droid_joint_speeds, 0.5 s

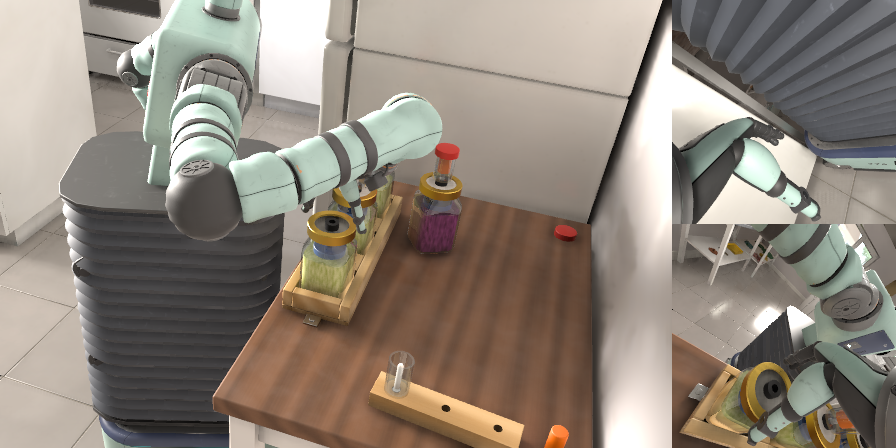R joints -3 92 26 122 -101 142 23, 264 -367 978, 0 0 -100, -81 59 0, 81, tips 13 -11 103, 17 87 105, 3 89 105. L joints -44 24 -6 97 96 -40 -96, 53 285 513, 0 0 -100, -65 76 0, 81, tips 13 10 103, 18 -89 104, 3 -89 105. Torso joints 181. Base. Camera 183 -1212 1521, 9 83 -55, 100 -5 8

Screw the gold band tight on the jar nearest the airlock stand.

[0.00, -0.04, -0.08, 0.03, -0.02, -0.08, 0.03, 0.00, 0.000, 0.000, 0.000, 0.000, 0.000, 0.000, 0.000, 0.000, 0.000, 0.00, 0.00, 0.00, 0.00, 0.00, 0.00, 0.00, 0.00, 0.000, 0.000, 0.000, 0.000, 0.000, 0.000, 0.000, 0.000, 0.000, 0.000, 0.000, 0.000, 0.000]
